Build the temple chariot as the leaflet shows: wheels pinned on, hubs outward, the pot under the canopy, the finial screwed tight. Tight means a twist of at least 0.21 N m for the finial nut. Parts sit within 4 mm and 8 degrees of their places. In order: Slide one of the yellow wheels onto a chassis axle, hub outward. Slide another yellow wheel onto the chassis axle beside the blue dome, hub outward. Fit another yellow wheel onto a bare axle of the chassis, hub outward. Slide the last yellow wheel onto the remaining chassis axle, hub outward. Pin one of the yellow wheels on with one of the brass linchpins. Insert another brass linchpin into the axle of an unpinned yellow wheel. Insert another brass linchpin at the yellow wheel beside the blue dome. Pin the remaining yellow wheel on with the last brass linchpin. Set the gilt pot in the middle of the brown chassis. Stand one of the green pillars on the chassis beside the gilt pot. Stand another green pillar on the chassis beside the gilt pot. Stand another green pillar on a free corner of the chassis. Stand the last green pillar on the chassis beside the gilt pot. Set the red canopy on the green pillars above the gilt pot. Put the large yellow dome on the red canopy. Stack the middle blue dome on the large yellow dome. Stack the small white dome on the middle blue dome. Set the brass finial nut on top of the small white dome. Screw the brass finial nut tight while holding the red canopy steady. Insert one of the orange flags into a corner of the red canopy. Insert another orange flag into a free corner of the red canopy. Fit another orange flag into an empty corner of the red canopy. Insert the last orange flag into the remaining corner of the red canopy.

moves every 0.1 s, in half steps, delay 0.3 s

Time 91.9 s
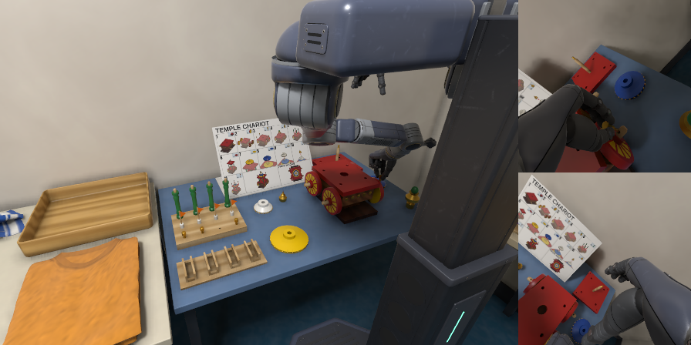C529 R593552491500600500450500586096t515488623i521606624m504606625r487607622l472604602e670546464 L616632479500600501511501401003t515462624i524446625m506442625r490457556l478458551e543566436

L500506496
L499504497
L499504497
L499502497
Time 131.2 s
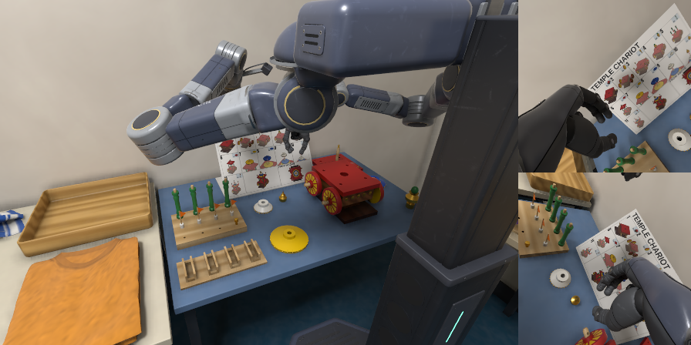C529 R531602474500600500413500549024t515527624i524566626m507566625r490540566l479539559e630568474 L482572474500600500519500402024t515473625i524434625m506434625r490459566l479461560e451549384

R424548451501486503500
R424548451501484503500
R424548451499484502500
R424548451499486502500e425498477
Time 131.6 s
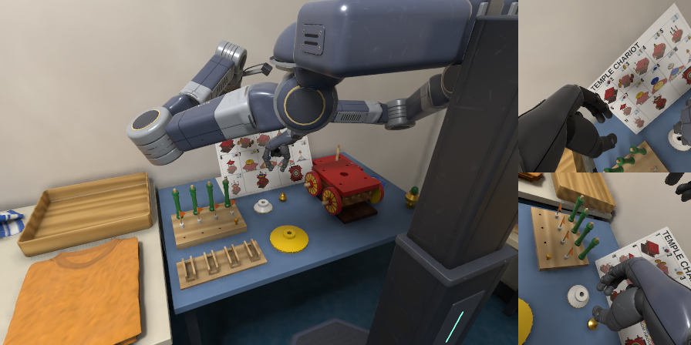C529 R514614464501600500408501538024t515527624i524566626m507566625r490540566l479539559e614570473 L482572474500600500519500402024t515473625i524434625m506434625r490459566l479461560e451549384

R424550454501486503500
R430554457501486503500
R439554461499488502500
R455546474499492502500
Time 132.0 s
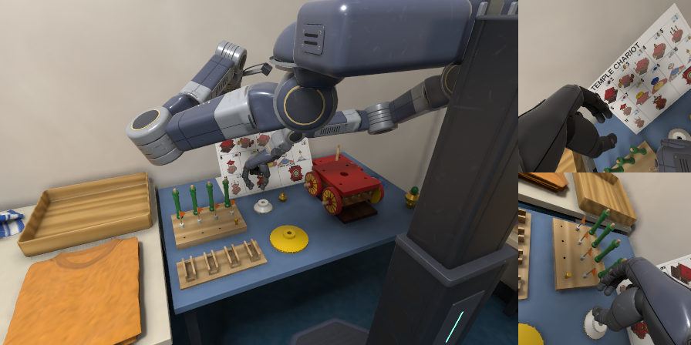C529 R496625453501600500404501527024t515527624i524566626m507566625r490540566l479539559e597571468 L482572474500600500519500402024t515473625i524434625m506434625r490459566l479461560e451549384

R472534484501494503500
R490518493
hold
R502498501
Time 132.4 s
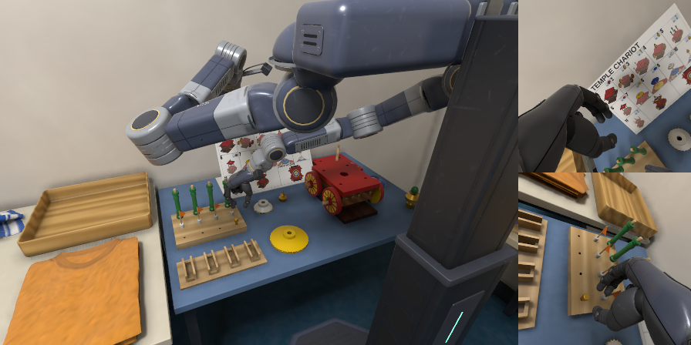C529 R483637444501600500402501518024t515527624i524566626m507566625r490540566l479539559e583571459 L482572474500600500519500402024t515473625i524434625m506434625r490459566l479461560e451549384

hold
hold
hold
L505498498
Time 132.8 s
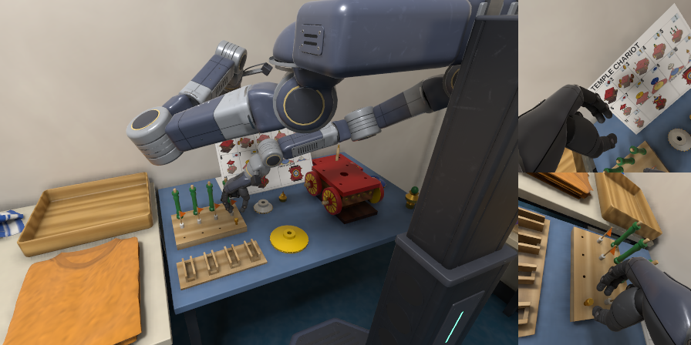C529 R481640444500600500401500516024t515527624i524566626m507566625r490540566l479539559e582572458 L483572474500600500519500402024t515473625i524434625m506434625r490459566l479461560e451549384

L507498499
hold
hold
L503500499
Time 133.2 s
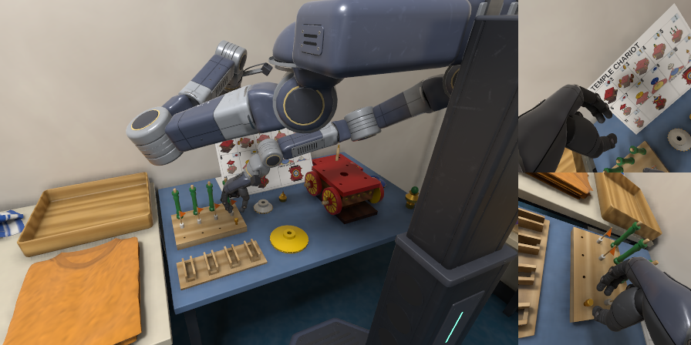C529 R481640444500600500401500516024t515527624i524566626m507566625r490540566l479539559e582572458 L483572474500600500519500402024t515473625i524434625m506434625r490459566l479461560e451549384

hold
R503508499
R503524499
R503536499e492504489
R503538499
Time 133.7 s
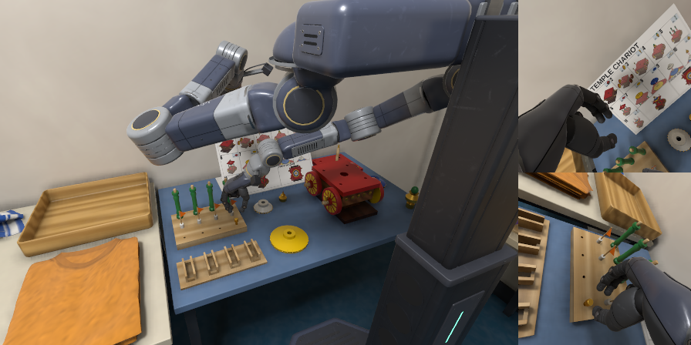C529 R481640444500600500401500516024t515527624i524566626m507566625r490540566l479539559e582572458 L483572474500600500519500402024t515473625i524434625m506434625r490459566l479461560e451549385

R501532498
R504526497
R504516497
R503506499
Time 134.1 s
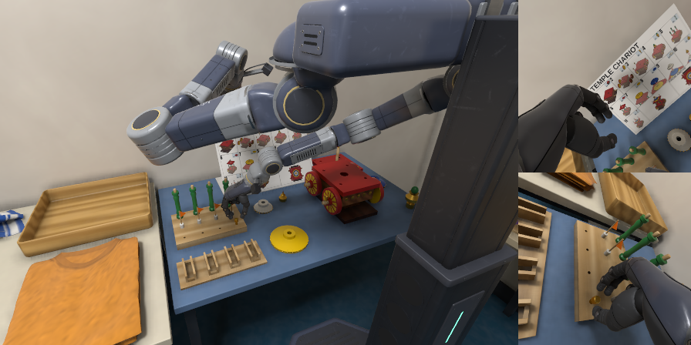C529 R481647444500600500401500516024t515527624i524566626m507566625r490540566l479539559e581573456 L483572474500600500519500402024t515473625i524434625m506434625r490459566l479461560e451549385

hold
hold
Rt500504500i500495500m500496500
Ri500494500m500495500
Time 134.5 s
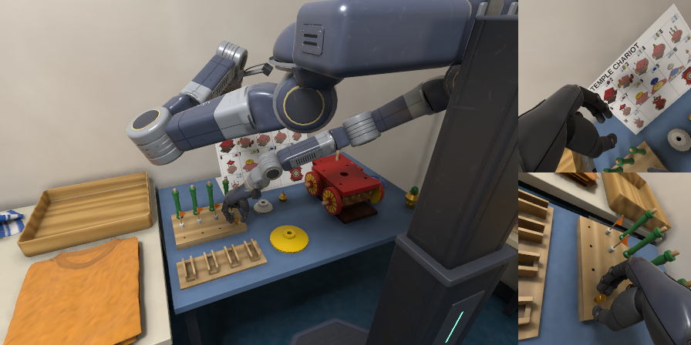C529 R481651444500600500401500516024t515527624i524566626m507566625r490540566l479539559e580574454 L483572474500600500519500402024t515473625i524434625m506434625r490459566l479461560e451549385

Rt500504500i500493499m500495500
Rt500504500i500493499m500495500
Rt500504500i500494500m500495500
Rt500504500m500495500
Rt500504500i500495500m500495500
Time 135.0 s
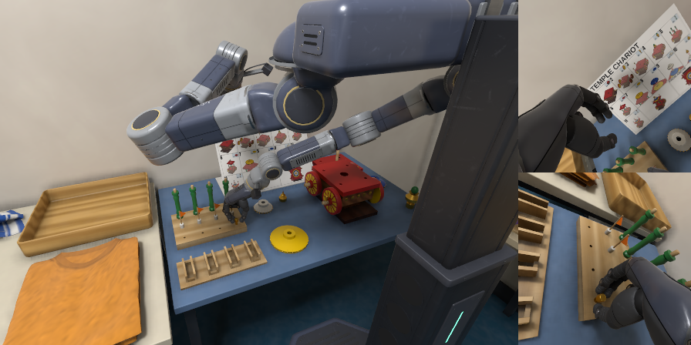C529 R481651444500600500401500516014t515531624i524559625m506561625r490540566l479539559e580574454 L483572474500600500519500402024t515473625i524434625m506434625r490459566l479461560e451549385

Rt500503499i499498499m500498499
Rt501509497i498495498m499496497r500500498l500500499
Rt501516494i498493497m499493496r500500497l500500497
R503496499t502516494i498492497m499492496l501500497
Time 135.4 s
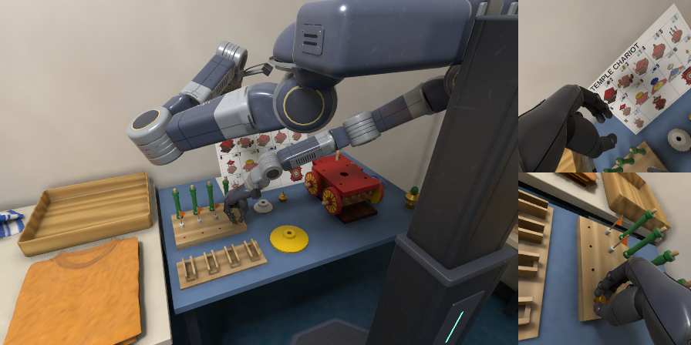C529 R481651444500600500401500516008t515534625i524555626m507557626r490540566l479539559e580574454 L483572474500600500519500402024t515473625i524434625m506434625r490459566l479461560e451549385

R503476499t501516494i498491496m500491496r500500497
R506452501t501515495r500500497l501501498
R514438507500504500500l501501498
R528438516500510500500i498492497r500500497l500500498e528488534
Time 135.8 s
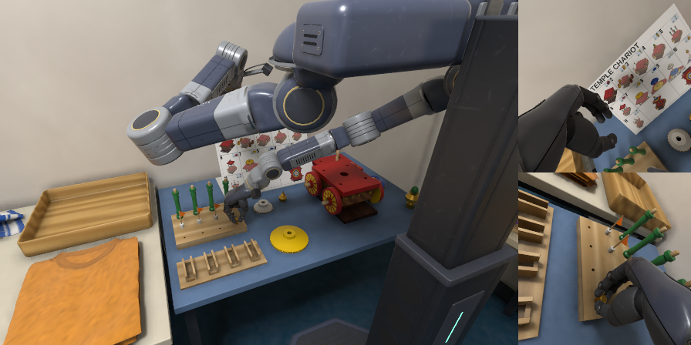C529 R481650443500600500401500516004t515536623i524554625m506557625r490540563l479539556e580574454 L483572474500600500519500402024t515473625i524434625m506434625r490459566l479461560e451549385

R551452532500516500500l500500498
R574468545498524499500r500501497l500500498
R584476552498528499500
R587480554500528500500l500501498e580516519
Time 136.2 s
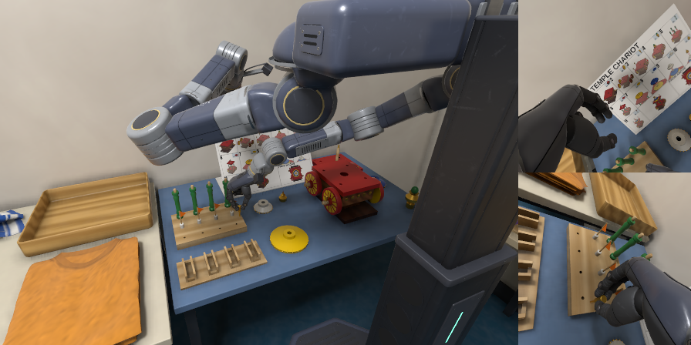C529 R485637446500600501402499522004t515536624i524554625m507557625r490540560l479540554e585572459 L483572474500600500519500402024t515473625i524434625m506434625r490459566l479461560e451549385

R587482554500528500500
R585482553499528497500r500501499
R585482553499528497500e572514502
R585482553501528498500e572510499
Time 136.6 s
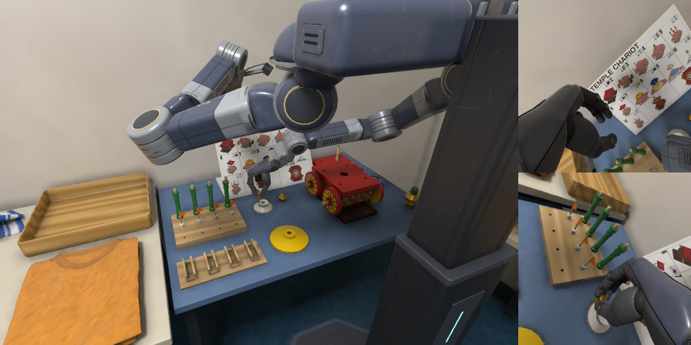C529 R503632458499600500409499541004t515536624i524554625m507557625r490541557l478541552e602576465 L483572474500600500519500402024t515473625i524434625m506434625r490459566l479461560e451549385

R586482556501528498500r499501499l500501500e572508493
R587482554498528499500e568506489
R585482553498528499500e566506488
R584482552501528498500e561504485
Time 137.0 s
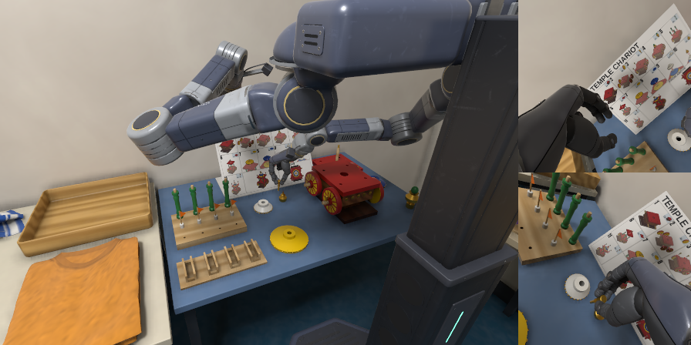C529 R519628469499600500418499558004t515536624i524554625m507557625r490541557l478541551e619580465 L483573474500600500519500402024t515473625i524434625m506434625r490459566l479461560e451550384

R578486549501526498500e553502483
R568496542501522498500e545502484
R543514526501514498500
R519526511498506499500
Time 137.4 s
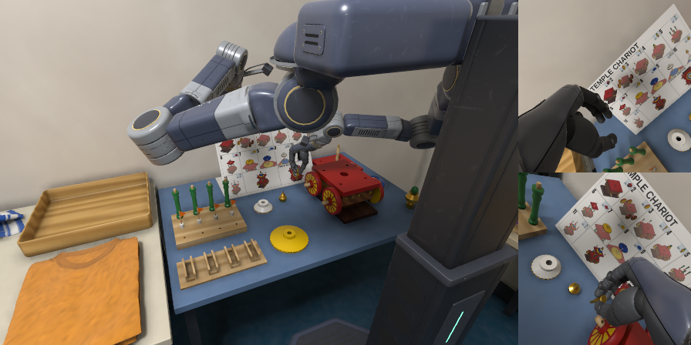C529 R539624483499600500435499576004t515536624i524554625m507557625r490542556l478542551e635581462 L483572474500600500519500402024t515473625i524434625m506434625r490459566l479461560e451549384

R505520503 L501498498
hold
R501500498
hold
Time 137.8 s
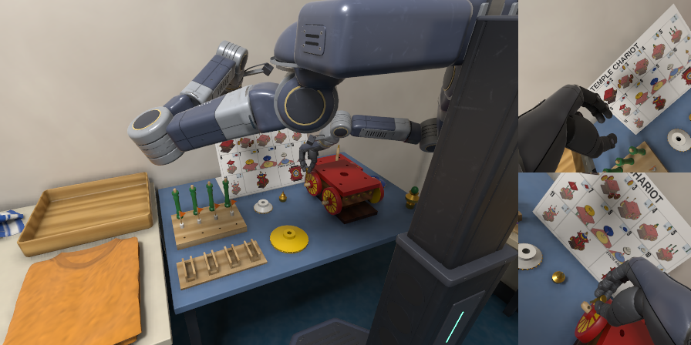C529 R547627488500600499442500581004t515536624i524554625m507557625r490542556l478542551e641583458 L483572474500600500519500402024t515473625i524434625m506434625r490459566l479461560e451550385

hold
R504502500503500499500
R504506500
R504508500
R506508501
R506508501501500498500
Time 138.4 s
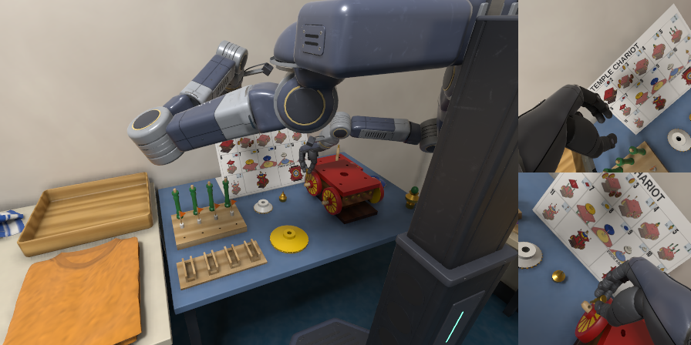C529 R547628488500600500442500581004t515536624i524554625m507557625r490542556l478542551e642583458 L483572474500600500519500402024t515473625i524434625m506434625r490459566l479461560e451549385

R506508501
R506508501501500498500
R506508501
R504508500
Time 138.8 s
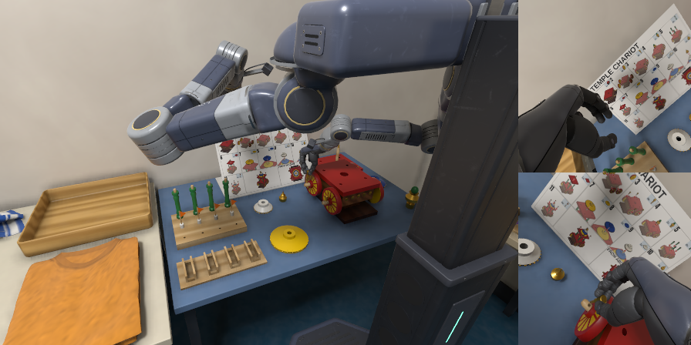C529 R548630488501600501442500581004t515536624i524554625m507557625r490542556l478542551e642583457 L483572474500600500519500402024t515473625i524434625m506434625r490459566l479461560e451549385

R503506499
R501506498
R501506498
R501504498
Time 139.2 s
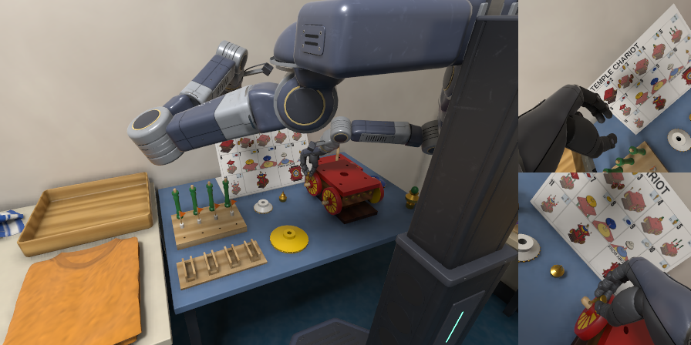C529 R549632489502600501442500581004t515536624i524554625m507557625r490542556l478542551e642584457 L483572474500600500519500402024t515473625i524434625m506434625r490459566l479461560e451549385

R501502498
R501502498
R503504499
R503506499
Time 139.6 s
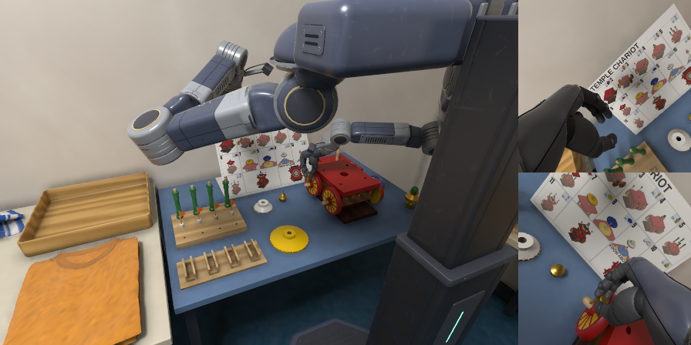C529 R549633489502600501442500581004t515536624i524554625m507557625r490542556l478542551e642584456 L483572474500600500519500402024t515473625i524434625m506434625r490459566l479461560e451549385

R501506498
R501508498
R501508498
R503508499
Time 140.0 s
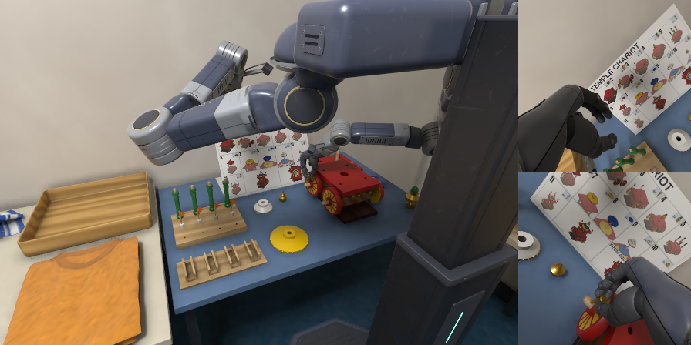C529 R549635489502600501442500581004t515536624i524554625m507557625r490542556l478542551e642585456 L483572474500600500519500402024t515473625i524434625m506434625r490459566l479461560e451549385

R503508499
R503508499
R503508499e499496502
hold
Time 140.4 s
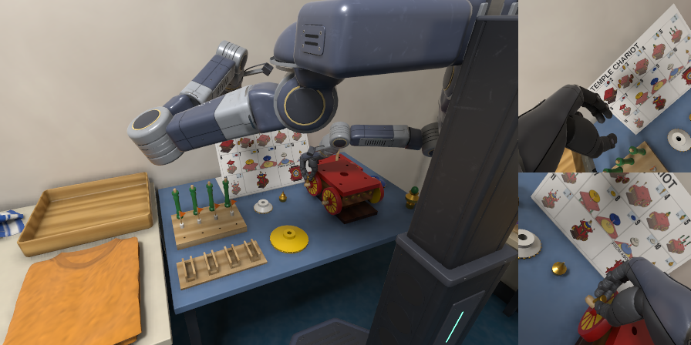C529 R549637489502600501442500581004t515536624i524554625m507557625r490542556l478542551e642585455 L483572474500600500519500402024t515473625i524434625m506434625r490459566l479461560e451549385

hold
hold
hold
Rt501507498i499496499m499495498
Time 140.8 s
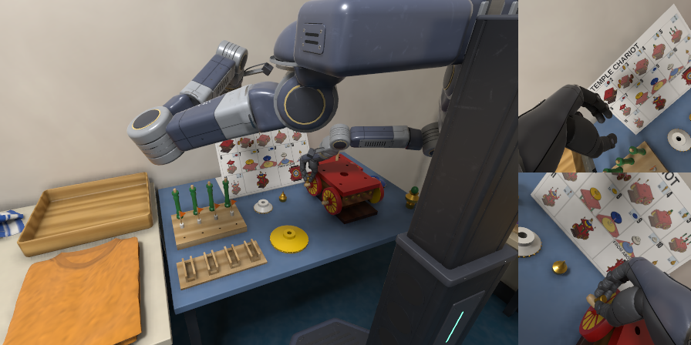C529 R549638489502600501442500581004t515536624i524554625m507557625r490542556l478542551e642585455 L483572474500600500519500402024t515473625i524434625m506434625r490459566l479461560e451549384

Rt500501500i500500501m500499500
Rt500498500i500501500m500502500
Rt500497500i500503499m501503500
Rt500497500i500504500m500504500
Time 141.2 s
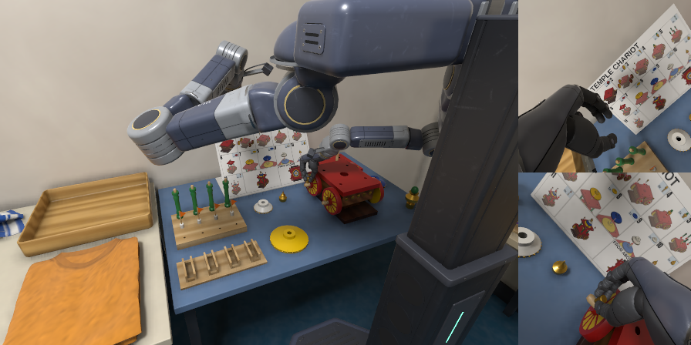C529 R549638489502600501442500581005t515536624i524554626m506557625r490542556l478542551e642585455 L483572474500600500519500402024t515473625i524434625m506434625r490459566l479461560e451549384

Rt500493500i501511500m500508500r500499502l500499501
Ri500510500r501497503l501498505
Rt500496500m500504500r500499506l500499503
Rr500499504l501499506
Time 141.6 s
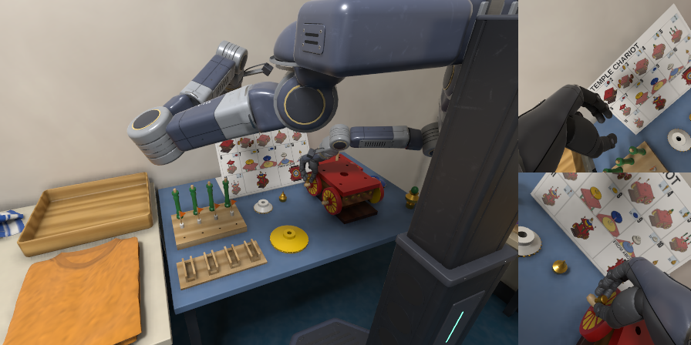C529 R549638489502600501442500581012t515532624i524558626m507561625r490542556l478542551e642585455 L483572474500600500519500402024t515473625i524434625m506434625r490459566l479461560e451549384

Rr500500503l501499504
R501490498r500500502
R501472498r500500502
R504450497502498501500r500500502l500500501
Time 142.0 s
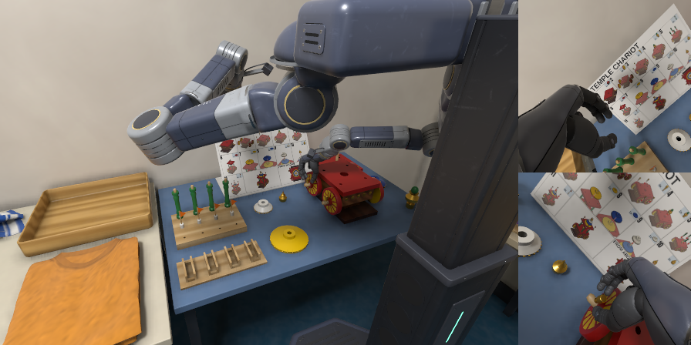C529 R549638489502600501442500581024t515527624i524566625m507566625r490540561l478540555e642585455 L483572474500600500519500402024t515473625i524434625m506434625r490459566l479461560e451549384

R511432496502496501500r500500502l500500501
R527434495500488500500r500500502e531470519
R548452492498476499500
R563472489498466499500
